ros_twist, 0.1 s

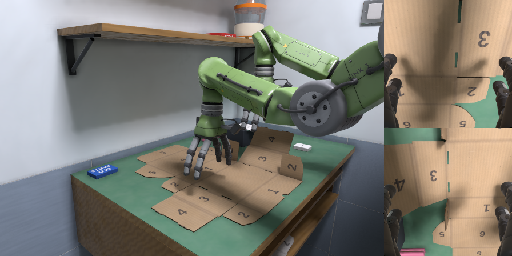R 533 -114 161, 0 0 -100, 0 100 0, 126, tips 18 -74 147, 18 74 146, -18 74 147, -18 -74 147. L 569 107 68, 0 3 -100, -1 100 3, 126, tips 18 73 147, 18 -73 147, -18 -73 147, -18 72 147. Base. Camera 135 671 366, 64 -72 -26, -75 -67 1

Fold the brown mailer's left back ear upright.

right_twist: {linear: {x: 0.002, y: 0.188, z: -0.080}, angular: {x: 0.00, y: 0.00, z: 0.00}}
right_gripper: {position: 0.126}
right_thumb: {thumb_x: 0.000, thumb_y: 0.000, thumb_z: 0.000}
right_index: {index_x: 0.000, index_y: 0.000, index_z: 0.000}
right_middle: {middle_x: 0.000, middle_y: 0.000, middle_z: 0.000}
right_ring: {ring_x: 0.000, ring_y: 0.000, ring_z: 0.000}
left_twist: {linear: {x: 0.099, y: 0.225, z: 0.012}, angular: {x: 0.05, y: 0.01, z: 0.00}}
left_gripper: {position: 0.126}
left_thumb: {thumb_x: 0.000, thumb_y: 0.000, thumb_z: 0.000}
left_index: {index_x: 0.000, index_y: 0.000, index_z: 0.000}
left_middle: {middle_x: 0.000, middle_y: 0.000, middle_z: 0.000}
left_ring: {ring_x: 0.000, ring_y: 0.000, ring_z: 0.000}
cmd_vel: {linear: {x: 0.000, y: 0.000}, angular: {z: 0.00}}
